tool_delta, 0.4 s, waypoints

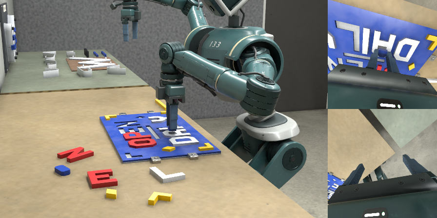R -146 192 2023, 0 100 0, 25 0 97, 110. L 22 376 1302, 0 100 -1, 26 -1 -97, 24. Base. Camera 422, 0 25 97, 100 0 0

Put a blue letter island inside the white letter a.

R500500500 L501498503500500499494
